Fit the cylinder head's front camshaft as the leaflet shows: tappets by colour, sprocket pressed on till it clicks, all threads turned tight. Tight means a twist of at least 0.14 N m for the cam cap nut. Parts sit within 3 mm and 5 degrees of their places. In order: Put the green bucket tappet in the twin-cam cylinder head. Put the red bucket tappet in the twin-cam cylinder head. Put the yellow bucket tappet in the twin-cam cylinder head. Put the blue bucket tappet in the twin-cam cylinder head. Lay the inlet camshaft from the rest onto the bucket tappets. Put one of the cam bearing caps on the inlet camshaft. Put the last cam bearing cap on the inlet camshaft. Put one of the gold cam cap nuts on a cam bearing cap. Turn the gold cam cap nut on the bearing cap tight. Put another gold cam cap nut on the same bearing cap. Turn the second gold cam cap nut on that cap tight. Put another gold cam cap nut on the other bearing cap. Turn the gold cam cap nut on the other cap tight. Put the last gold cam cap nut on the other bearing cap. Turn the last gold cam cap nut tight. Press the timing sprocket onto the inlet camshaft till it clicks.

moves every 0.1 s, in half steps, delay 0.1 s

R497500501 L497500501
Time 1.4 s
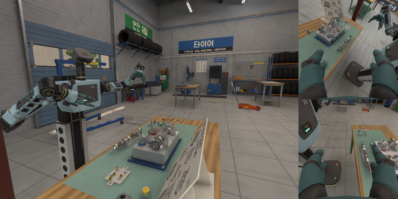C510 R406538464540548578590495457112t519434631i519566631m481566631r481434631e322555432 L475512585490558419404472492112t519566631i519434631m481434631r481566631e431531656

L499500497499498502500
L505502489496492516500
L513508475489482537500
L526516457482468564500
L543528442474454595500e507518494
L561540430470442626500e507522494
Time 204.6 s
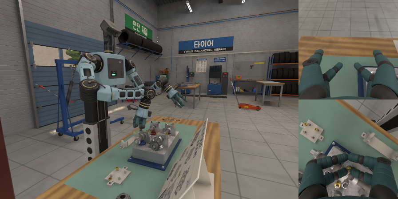C510 R481577454469595498493500600000t519493608i519507609m481510609r481491609e427517432 L560552512566571474461502408112t519566631i519434631m481478632r481523631e486540587

R511502526501656503500
R514502523501656503500
R518502520501656503500
R522502515502656501500
R524502510502656501500
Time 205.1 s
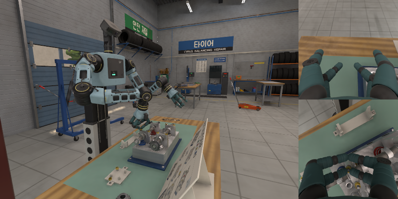C510 R484577460483595527585500552000t519493608i519507609m481510609r481491609e419521432 L560552512565571474461502408112t519566631i519434631m481478632r481523631e486540587

R524502504502656501500e436522508
R525502497502656501500
R525502493502654501500
R522502488501654498500
R518502482501654498500
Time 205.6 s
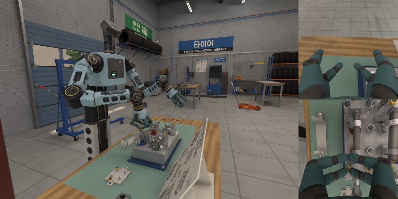C510 R490577460516595527586500448000t519493608i519507609m481510609r481490609e407525434 L560552512565571473461502408112t519566631i519434631m481478632r481523631e486540587

R514502477501656498500
R510502476501656498500
R504502474501656498500
R498502473501656498500
R494502474499656497500
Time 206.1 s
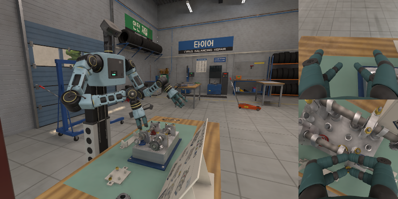C510 R493577455531595498494500400000t519493608i519507609m481510609r481490609e401531440 L560552512565571474461502408112t519566631i519434631m481478632r481523631e486540587

R488502476498648499500
R489502485498608499500
R493502491498562499500
hold
hold
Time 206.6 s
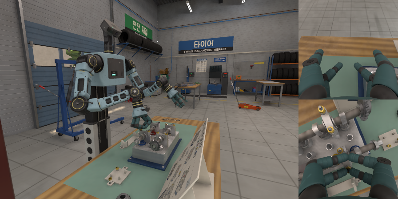C510 R491577451521595476425500434000t519493608i519507609m481510609r481490609e405541453 L560552512565571474461502408112t519566631i519434631m481478632r481523631e486540587

hold
hold
R499500497i500499499m500498499r500503499
R499498497498500499500t500497501i500503500m500501500r500499500
R499498497496500498500t500493500i500507500m500504500r500496500
R500496500497492497500t500492500i500508500m500505500r500495500
